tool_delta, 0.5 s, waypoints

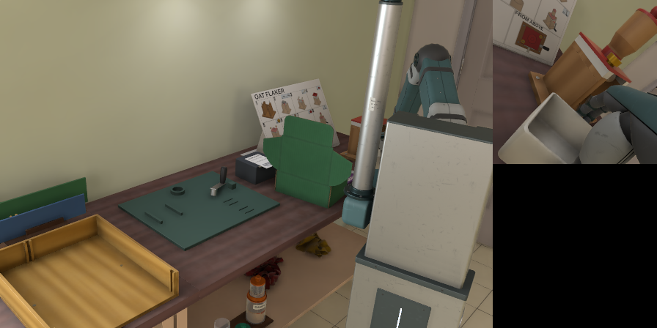R 570 733 1817, 1 98 19, 8 -19 98, 79, tips 15 0 125, 21 93 126, 5 93 125. Base. Camera 1613, 2 40 92, 100 -5 0

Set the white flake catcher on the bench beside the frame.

R499496528500500500485t502514501i500492500m499496500
